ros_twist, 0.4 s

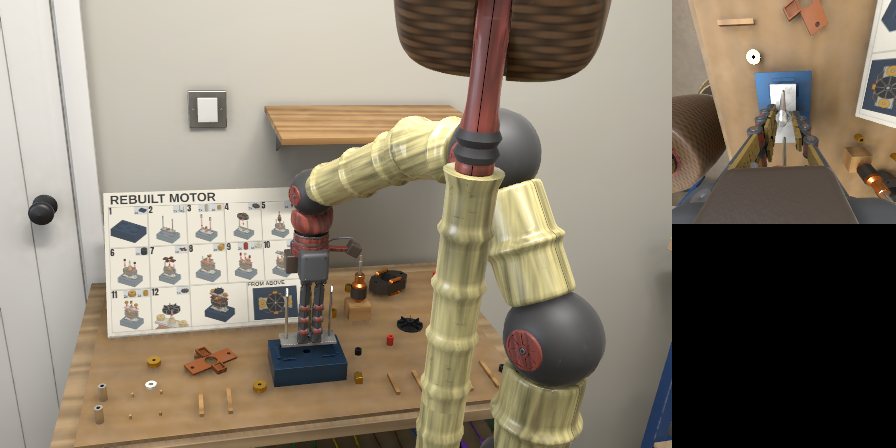R 524 101 102, 0 0 -100, 98 -20 0, 24. Base. Camera -439 520 766, 83 -40 -39, -42 -91 5

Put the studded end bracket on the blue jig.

twist: {linear: {x: 0.006, y: 0.002, z: -0.053}, angular: {x: -0.01, y: 0.02, z: 0.04}}
gripper: {position: 0.015}
cmd_vel: {linear: {x: 0.000, y: 0.000}, angular: {z: 0.000}}
